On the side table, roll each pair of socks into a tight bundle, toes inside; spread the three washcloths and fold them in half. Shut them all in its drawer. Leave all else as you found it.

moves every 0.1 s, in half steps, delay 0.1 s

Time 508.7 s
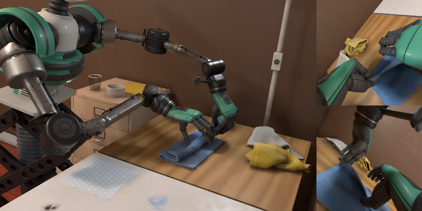C520 R542615491544588482582453467059t515510624i521584625m504584625r487585622l473587609e439596448 L557614515483597517432476569000t515461625i521448626m504448626r488453621l473451609e501551592

R499500455
R496500454
R498500453
R498498453
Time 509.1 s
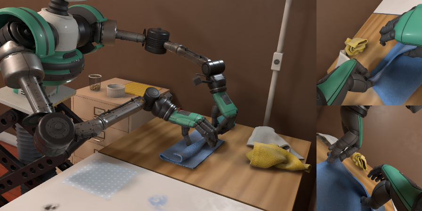C520 R542615481544588482582453467059t515510624i521584625m504584625r487585622l473587609e435595442 L557615515483597517432476569000t515461625i521448626m504448626r488453621l473451609e501551592

R498498453
R499498455
R505498456e490484473
R512496459
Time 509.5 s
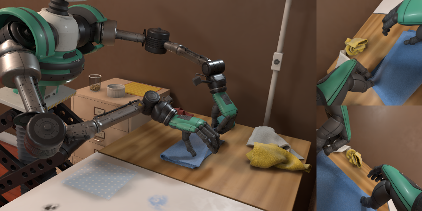C520 R542615473544588483582453467059t515510624i521584625m504584625r487585622l473587609e432593438 L557615515483597517432476569000t515461625i521448626m504448626r488453621l473451609e501551592

R514494460
R515494462
R515476462
R514456468
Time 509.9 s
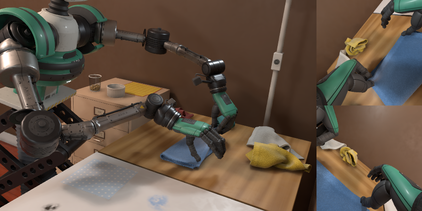C520 R544614464544588482582453467059t515510624i521584625m504584625r487585622l473587609e432590434 L558615515483597517432476569000t515461625i521448626m504448626r488453621l473451609e501551592

R510458481
R505480493
hold
hold
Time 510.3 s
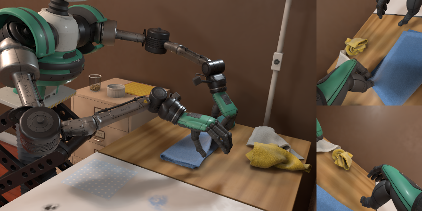C520 R547607460544588483582453467059t515510624i521584625m504584625r487585622l473587609e433587432 L557614515483597517432476569000t515461625i521448626m504448626r488453621l473451609e501551592

L503504495500494500500
L505510493500490500500
L507514492500490500500
L507514492500490500500
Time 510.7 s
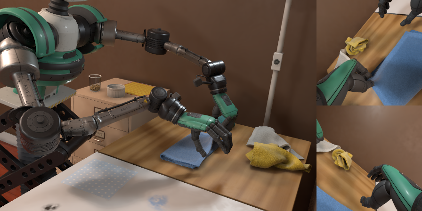C520 R547607459544588483582453467059t515510624i521584625m504584625r487585622l473587609e433587432 L558616514482597516429476566000t515461625i521448626m504448626r488453621l473451609e501552590

L504512491500490500500
L504512491500490500500
L503508495
hold
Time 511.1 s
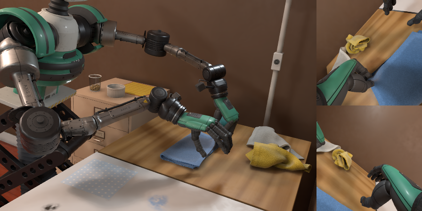C520 R547607460544588483582453467059t515510624i521584625m504584625r487585622l473587609e433587432 L559619512481597515424476561000t514461625i521448626m504448626r488453621l473451609e501553587

hold
Lt503475489i499515494r500499500
Lt502484493i500507497m500501498r499494501l499495501
L500498500500498500500t501501498i500493500m500490499r500489501l498488501
Lt500513499i500485500m500482500r499480501l499480501
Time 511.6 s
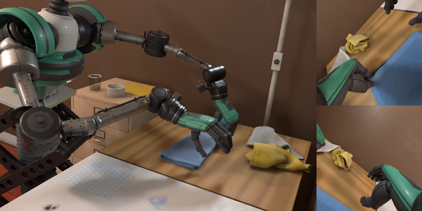C520 R547607460544588483582453467059t515510624i521584625m504584625r487585622l473587609e433588432 L559619512481597515424476560000t515461624i521447626m504446625r487448622l472446610e501553587

Lt500516500i500483500m500484500r500483500l500482500
Li500487499l501490499
Lt500505500i500495499r501495499l501496499
hold
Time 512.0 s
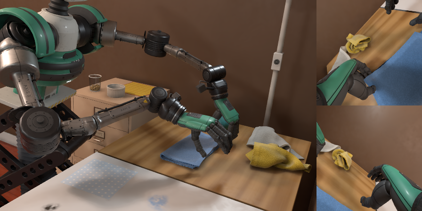C520 R547607460544588483582453467059t515510624i521584625m504584625r487585622l473587609e433587432 L559619512481597515424476560031t515476624i521430625m504430625r487431622l472429610e501553587

L500498500t500501500i500499500r500498500l501498499
L499482504497502496500m500499500r500498500l500498499
L498462509494504491500t500503500i500497500m500497500r500497500l500496500
L499454513492504489500l500497500
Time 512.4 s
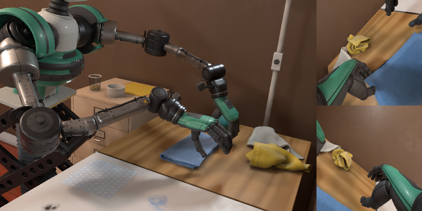C520 R547607459544588483582453467059t515510624i521584625m504584625r487585622l473587609e433588432 L560617512483598514424478561032t515477624i521430625m504429625r487429621l472427609e501553588

L499452513492502491500t500503500i500498500r500498500l500497500e500476539
L498454511492502491500t500503500i500498500m500498500r500498500
L498458509492504491500t500502500
L497474507
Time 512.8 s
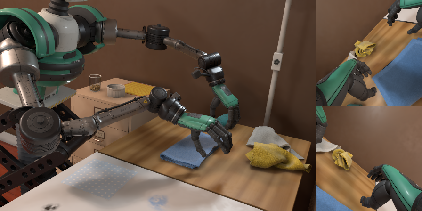C520 R547607460544588483582453467059t515510624i521584625m504584625r487585622l473587609e433588432 L560607515490599508424488563039t515480624i521427625m504426625r488426621l472424609e501548597

hold
L500498500500500500500
hold
R498498502500498502500t500498500i500502500m500502500r500502500l500502500 Li500499500m500499500r500499500l500499500
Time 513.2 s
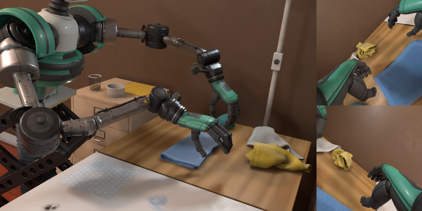C520 R547607459544588483582453467059t515510624i521584625m504584625r487585622l473587609e433588432 L560604515492599507424490564040t515481624i521426625m504426625r488425621l472424609e500547599

R498498511499486506500t500497500m500503500l500501500 L506498507494498493500
R498498521498474509500t500498500m500502500l500501500 L513496514489498488500t500501500i500499500r500499500l500498500
R497500525498468511500t500496500i500503500m500503500r500503500l500503499 L518498517488498484500
R498500527499468513500t500498500i500502500m500502500r500502500l500502500 L518496517488498484500t500502500i500499500m500499500r500499500
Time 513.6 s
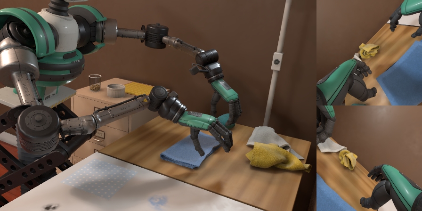C520 R546607463541590488588457481064t515507624i521586625m504587625r487587622l472589609e432585430 L562604517500600501423499563042t514481624i521425625m504425625r487424621l472422609e499548604

R499500525499468513500t500496500i500505500m500504500r500504500l500502499e505472483 L517498515488498484500
R499500527499466513500t500499500i500502500m500501500r501501500 L517498515487496484500i500499500m500499500r500498500l500499500
R497498525499466513500t500495500i500505500m500505500r501505500l500504498 L518498517487496484500i500499500m500499500
R498498527501468512500t501498500i500501500m500501500r500502500l501500500 L518496517487498484500t501501500i500498500m500499500l500499500
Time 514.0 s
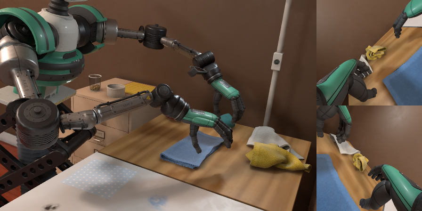C520 R546608470534594496594466504071t514504624i521590625m504590625r488590622l472591608e434580427 L567603520511599492422514561044t514482624i521424625m504424625r487423621l472421609e497550611

R499500527501468512500t501494500i500505500m500505500r500505500l500503499 L518498517488498484500i500499500
R499500527499468513500t500498500i500501500m500501500r500501500l500500501 L517498515489498486500t500502500i500499500m500499500r500499500l500498500
R498498527499468513500t500495500i500505500m500506500r500505500l500504499 L517498515489498486500
R498498527499466513500t500499500i500501500m500502500r500502500l500502500 L518498517488498484500t500502500i500499500m500498500r500498500
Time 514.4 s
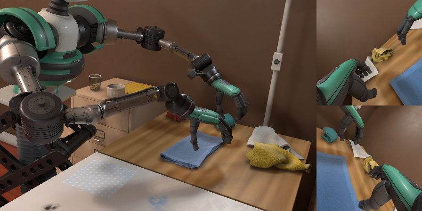C520 R545608476525597503593475527080t515499624i521594625m504594625r488595622l472594607e437575426 L571603523523596484423528558047t515484624i521423625m504423625r487422621l472419609e495553616

R499500527499466513500t500495500i500505500m500506500r500506500l500506497 L518498517487496484500r500499500
R499500527499468513500t500498500i500502500m500501500r500502500l500503499 L517498515487496484500i500498500r500499500l501499500
R499500527501468512500t500495500i500505500m500505500r500505500l500505497 L517498515488498484500t500501500
R499500527498468511500t500498500i499502500m500502500r500501500l500502499 L515498515488498484500
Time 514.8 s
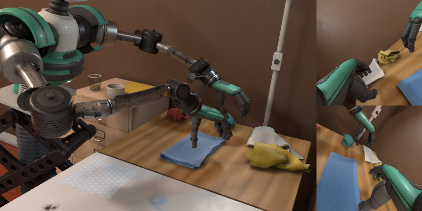C520 R545608482515599507585483550089t515495624i522599625m504598625r488599622l472599605e443572429 L576602526534591476426542553049t515485624i521421625m504421625r487421621l473418609e493557620

R497506525496470509500t500497500i499503500m500504500r500504500l500503499 L510500508e493510508
R495512524495472507500r500502499l500500501 L503500504
R494516522493474508500t500498500i500502500m500502500r500503499l500501499
R494516522493474508500t500498500m500502500r500502500l500502499
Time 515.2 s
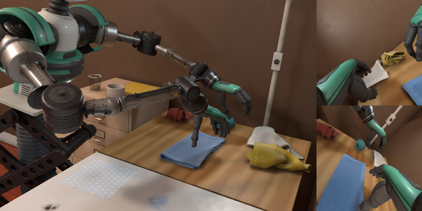C520 R544610487507600506573491567096t515491624i521603625m504602625r487603621l472600604e448572433 L577602527538588473428547551050t515486624i521421625m504421625r487421621l473418609e492558621

R494516522493474506500
R494516522493474506500t500499500i500502500r500501500
R495516524493474506500
R494516522493474506500
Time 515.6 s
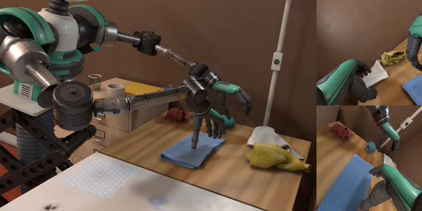C520 R543614491503600502561497579096t515490624i521603625m503604625r487605622l472603603e451572437 L577602528538589473428546551050t515486624i521421625m504421625r487421621l473418609e492558621

R497520513495484505500
R499522504
R500524500500500500500e498504500
R500524498e498504498
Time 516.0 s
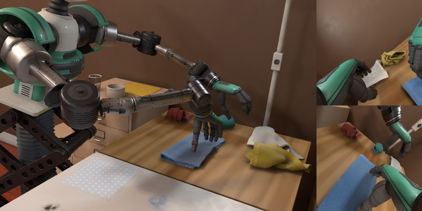C520 R542618493500600500553500585096t515490624i521604625m503604625r487605621l472603603e455572441 L577602528538589473428546551050t515486624i521421625m504421625r487421621l473418609e492558621

R500514498
Rm500501500
hold
Rm501501500
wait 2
R487502507
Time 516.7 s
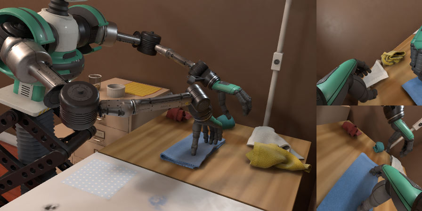C520 R542620493501600500553500585096t515490624i521604625m504604625r487605621l472603603e454573441 L577602527538589473428547551050t515486624i521421625m504421625r487421621l473418609e492558621

R474502514
R469504517t501500500i501500500
R469502517
R469502519i501499500
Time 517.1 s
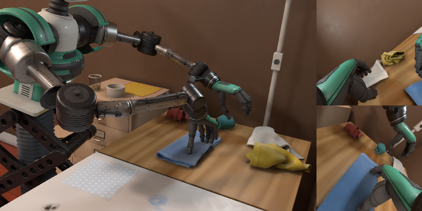C520 R538620495501600500553500585096t515490623i521604625m504605625r487605621l472603603e452574439 L577602527538589473428546551050t515486624i521421625m504421625r487421621l473418609e492558621

R473504516i500498500
R482502510i500497501m500499500
R491502504i500496501
Ri500495502
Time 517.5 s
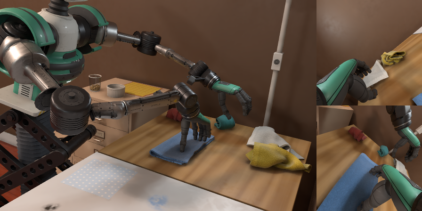C520 R533620498501600500553500585096t515489623i521603624m504605625r487605621l472603603e450575437 L577602527538589473428547551050t515486624i521421625m504421625r487421621l473418609e492558621

Ri500494502
R496502501i500494502
R483502508i500494501
R468504515
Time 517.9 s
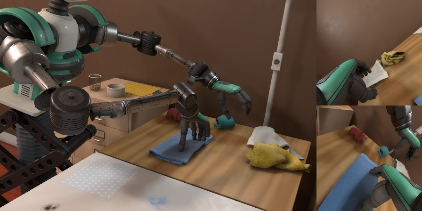C520 R533620499501600500553499585096t515489623i521599626m504604625r487605621l472603603e450575437 L577602528538589473428547551050t515486624i521421625m504421625r487421621l473418609e492558621

R459504521i500497500
R458504523t501501500
R458504523
R458502523i500498501m500501501
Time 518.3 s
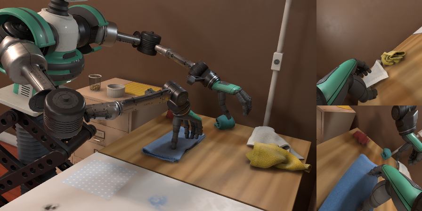C520 R525620503501600500553499585095t515490623i520597626m504603625r487605621l472603603e446576433 L577602527538589473428547551050t515486624i521421625m504421625r487421621l473418609e492558621

R458502523500500502500i500497501e487498486
R458504523
R459504521t501502500i501496501m501502500
R458504523t501504500
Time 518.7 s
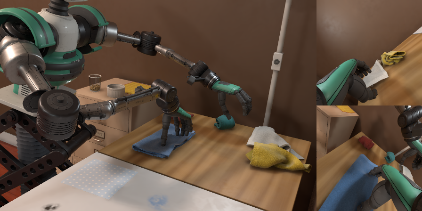C520 R518620507501600500553499585095t515490623i520596627m504604626r487605621l472603603e443576431 L577602527538589473428546551050t515486624i521421625m504421625r487421621l473418609e492559621

R458502523i501497500
R457502521i501498500
R459504521i501499500m500501499
R460502523
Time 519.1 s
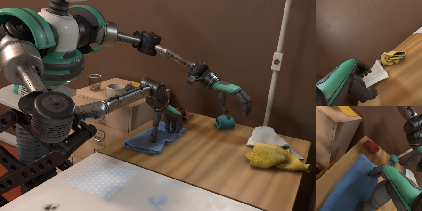C520 R509620513501600500553499585091t516494623i521595627m505604626r487605621l472603603e440577430 L577602527538589473428546551050t515486624i521421625m504421625r487421621l473418609e492558621

R458502523m499501499
R458502523
R458502523
R461502520
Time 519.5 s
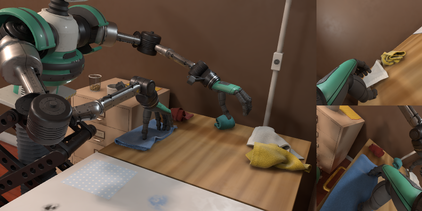C520 R500620517501600500553499585091t516494623i521596627m504605625r487605621l472603603e438579429 L577602527538589473428546551050t515486624i521421625m504421625r487421621l473418609e492558621

R476502513i500498500
hold
R496502501i501497500
Ri501497501
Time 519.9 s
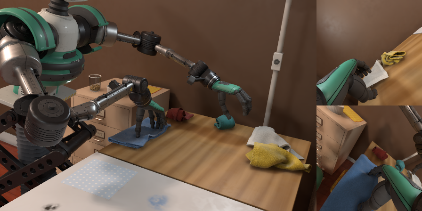C520 R496620520501600500553500585091t516494623i520596626m504604625r487605621l472603603e438579429 L577602527538589473428546551050t515486624i521421625m504421625r487421621l473418609e492558621

Ri501495501
R498488498m500501501
R499464496
R503450483502508498500t500501502i500495502m500496501r500496500l500497502
R505454464507522492500t499500502i500506500m500495500
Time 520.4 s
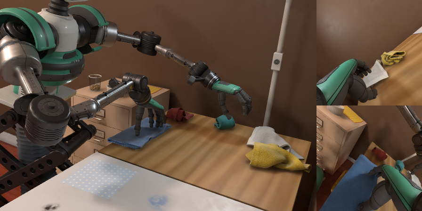C520 R496615519501600500554499584089t516494623i521591627m504605626r487605621l472603603e438577428 L577602527538589473428546551050t515486624i521421625m504421625r487421621l473418609e492558621

R506464450508532490500t499504500i500505498r500495500l500497502
R505468446510534490500t499504500i500506498m500496500r500495500l500497501e451478461
R507468445510534490500i500498498m500496500r500494500l500497502
R507468447508536490500t500504500i500499498m500496500r500494500l500496502
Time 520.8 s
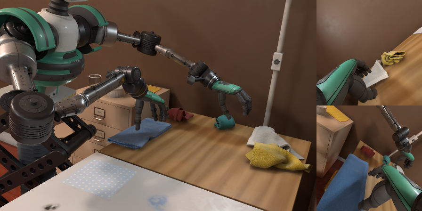C520 R498608510507600505569491572085t515497625i521593628m504600626r487599621l472598605e430574422 L577602527538589473428547551050t515486624i521421625m504421625r487421621l473418609e492559621

R505468448508536490500i500497498m500492500r500494500l500495502
R505468448510534488500t500504500i500500499m500496500r500494500l500497501
R505468446510534490500t500507500i500497500m500492500r500494500l500496501
R505468448508536490500t500503500i500496500m500495500r500494500l500494501
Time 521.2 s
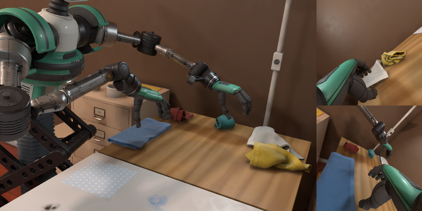C520 R500601497519598509585479548075t515502625i521591626m504593626r488590621l473592608e417569414 L577602527538589473428547551050t515486624i521421625m504421625r487421621l473418609e492559621

R506474460507528492500t500503500m500495500l500495501
R502488481t500503500i500497500m500496500
R501498496500502498500i500496500
Rt500503500i500497500
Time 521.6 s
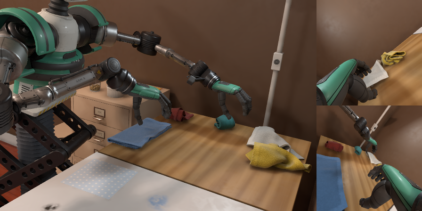C520 R501596490524597509591474533065t515507625i521587626m504586626r488585621l472587609e413567413 L577602528538589473428547551050t515486624i521421625m504421625r487421621l473418609e492559621

Rt500502500i500499500m500498500
Rt500501500m500499500 L504506497500494498500t500499500i500501500m500501500l500501500
Rt500504500i500498500m500498500 L512518491497484495500
Rt501512499i500493499m500497499 L518526488496478493500t500497500r500502500l500502500
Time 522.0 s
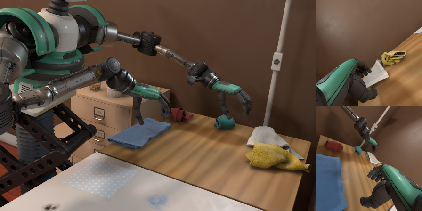C520 R501596490525596509591474533061t515509625i521585626m504584626r488585621l472587609e413567413 L577602527539588474427547550050t515486624i521421625m504421625r487421621l473418609e492559620

Rt500500499i500500499m500500499 L519528486496474493500t500492500i500504500m500502500
Rt500496500i500502500 L519528486496474493500t500499500i500501500m500501500r500502500l500502500
Rm500502500 L519528486498474492500t500493500i500504500m500503500
L519526486498476492500t500501500i500501500m500502500r500502500l500502500
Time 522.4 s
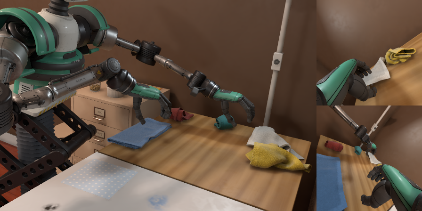C520 R501597490525596509591474533056t515512624i521583625m504583625r488585621l472587609e413567413 L582608525547586479422552535042t515480624i521423625m504423625r487422621l473420609e492569613

L519528486496476493500t500501500e502528451
L521530485498474492500t500502500i500501500m500501500r500502500l500502500
L521526485498474492500
L514520489499480494500
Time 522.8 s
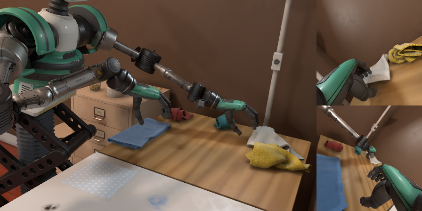C520 R501596490525596509591474533060t515509625i521584625m504584625r488585621l472587609e413567413 L587615522555583487420556519041t515481624i521425625m504425625r487424621l473422609e492576602

L507510494499490496500
hold
hold
hold
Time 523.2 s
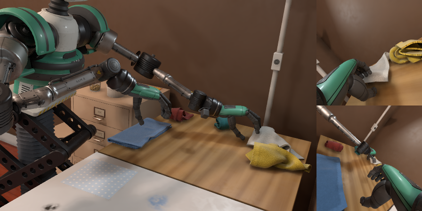C520 R501597490525596509591474533060t515509625i521584625m504584625r488585621l472587609e413567413 L589617521558581492420559511041t515481624i521426625m504425625r487425621l473423609e492579596

L507500494
L518500488500500498500
L523500485499500496500
L523500485499500496500
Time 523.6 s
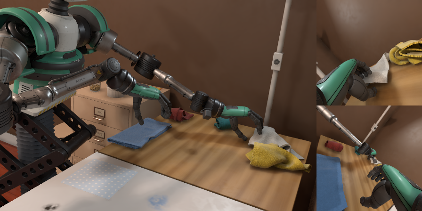C520 R501597490525596509591474533060t515509625i521584625m504584625r488585621l472587609e413567413 L592618519559580492421560511040t515480624i521426625m504425625r487425621l473423609e492578592

L521500485499500496500
L519500486499500496500
L509500484
L496498480
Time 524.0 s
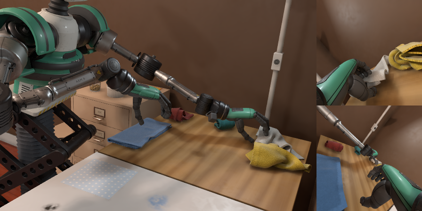C520 R501597490525596509591474533060t515509625i521584625m504584625r488585621l472587609e413567413 L596618516561579491422561511040t515480624i521426625m504425625r487425621l473423609e493578587

L490498480
L488498480
L494498489
hold
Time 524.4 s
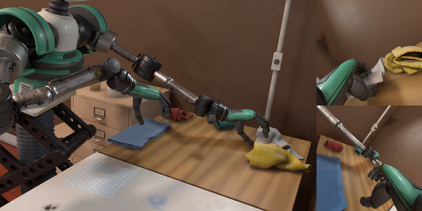C520 R501597490525596509591474533060t515509625i521584625m504584625r488585621l472587609e413567413 L594617512561579491422562511040t515480624i521426625m504425625r487425621l473423609e492579584

hold
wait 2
L497498495500500498500
L494498489499500496500
L491498486499500496500
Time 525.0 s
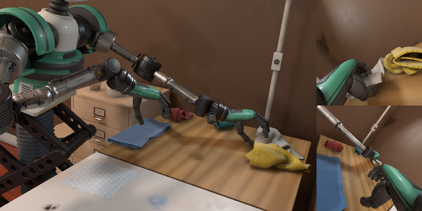C520 R501597490525596509591474533060t515509625i521584625m504584625r488585621l472587609e413567413 L594617511562578491423562511040t515480624i521426625m504425625r487425621l473423609e492579583

L491498486499500496500t500498500i500502500m500503500r500502500l500502500
L494500491499500496500t500495500m500501500r500506500l500506500e502496498
L496502499t501487498i499506499m500503499e502496502
L496502503500500498500t502479495i499510498m500505499r500505500l500505500
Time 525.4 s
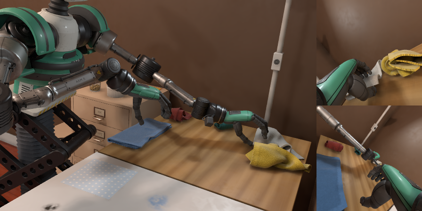C520 R501597490525596509591474533060t515509625i521584625m504584625r488585621l472587609e413567413 L593617509564576491424565510035t515477624i521428625m504427625r487429621l473427609e492579582

L494502501500500498500t502481495i500511498m500507499r500504500l500503500
L494502499500500498500t501487496i500508499m500506499r500504500l500504500
L496502499500500498500t500493498i500506499m500506499r500505500l500504500
L496502501501500496500t500495499i500505499m500505499r500505500l500505500
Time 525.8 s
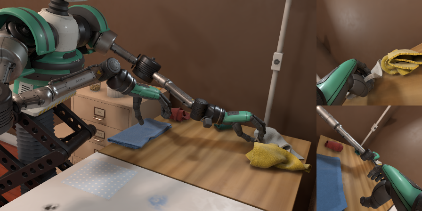C520 R501597490525596509591474533060t515509625i521584625m504584625r488585621l472587609e413567413 L592618509565576491425565510007t517458620i521438623m504434624r487433621l472431609e492579583

L496502501i500505499l500504500
L494502501500500498500t500494499i500506499m500503500r500503500l500504500
Lt500494498i500507498m500503500r500503500
L496502501t500493498i500508498m500503500r500503500l500503500
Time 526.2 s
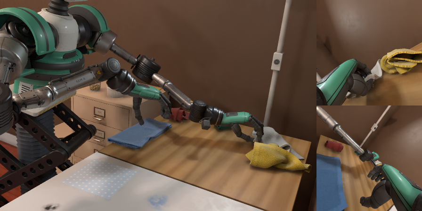C520 R501597490525596509591474533060t515509625i521584625m504584625r488585621l472587609e413567413 L591618509566574491427567510003t517456620i521439624m504438623r487438621l472437609e491580583

L496502499500500498500t500493497m500503500r500503500
L494502499t500492497i499509498m501503500l500502500
L494502501m501503499r500502500l500502500
Lt500491496i499510497m500503499r500502500l500502500
